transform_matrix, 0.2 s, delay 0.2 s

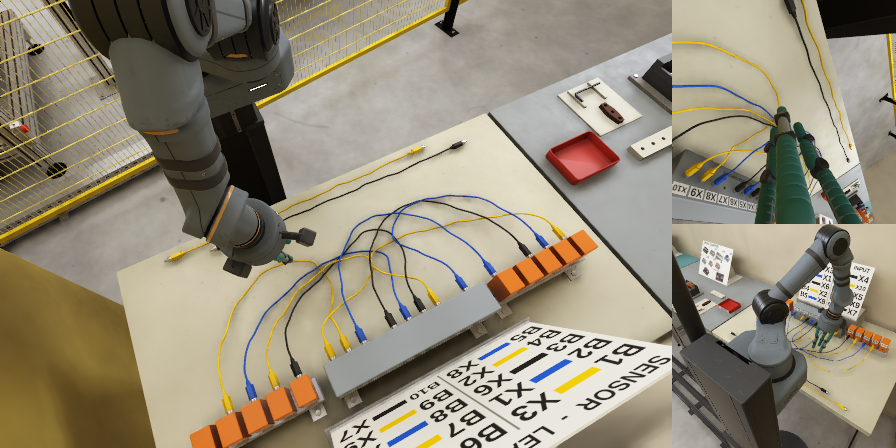R 405 20 985, -16 20 -97, -98 -18 12, 30. Base. Camera 730 12 1683, -42 17 -89, 44 90 -4
matrix: 0.155 -0.976 -0.156 0.405 -0.963 -0.184 0.198 0.020 -0.222 0.120 -0.968 0.985; gripper: 0.030
base: 0.000 0.000 0.000

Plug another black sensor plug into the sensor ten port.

matrix: -0.138 -0.986 -0.096 0.338 -0.965 0.112 0.237 -0.012 -0.223 0.126 -0.967 0.979
